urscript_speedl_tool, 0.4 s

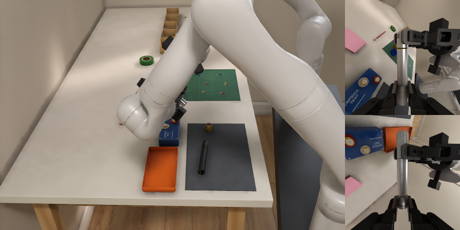R -66 532 967, -66 41 -63, 14 -76 -63, 19. L -12 578 901, 24 41 88, 62 -76 19, 19. Camera 730, -2 58 82, 100 4 0

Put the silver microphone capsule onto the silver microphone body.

speedl(in_tool([0.000, 0.008, 0.002, 0.60, 0.00, 0.00]), a=5) # right
rq_move(255) # right
speedl(in_tool([0.000, 0.009, 0.002, 0.58, 0.02, -0.01]), a=5) # left
rq_move(254) # left
